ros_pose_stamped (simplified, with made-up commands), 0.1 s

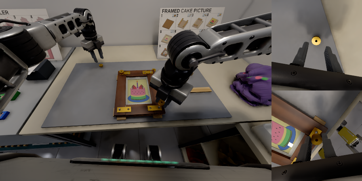R 295 -93 98, 0 0 -100, -64 -77 0, 25. L 613 255 70, -1 0 -100, 86 -51 -1, 38. Base. Head 2 53. Camera 114 3 407, 60 2 -80, 4 -100 0
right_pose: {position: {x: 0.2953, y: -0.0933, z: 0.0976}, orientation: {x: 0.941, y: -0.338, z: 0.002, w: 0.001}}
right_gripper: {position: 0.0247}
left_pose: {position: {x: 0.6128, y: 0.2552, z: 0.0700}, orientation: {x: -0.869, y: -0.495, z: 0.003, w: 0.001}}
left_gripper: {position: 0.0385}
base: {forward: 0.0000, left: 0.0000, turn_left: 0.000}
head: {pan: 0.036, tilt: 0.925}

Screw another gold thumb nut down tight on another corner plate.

right_pose: {position: {x: 0.2953, y: -0.0923, z: 0.0926}, orientation: {x: 0.941, y: -0.338, z: 0.002, w: 0.001}}
right_gripper: {position: 0.0001}
left_pose: {position: {x: 0.6128, y: 0.2553, z: 0.0703}, orientation: {x: -0.869, y: -0.495, z: 0.003, w: 0.001}}
head: {pan: 0.035, tilt: 0.923}
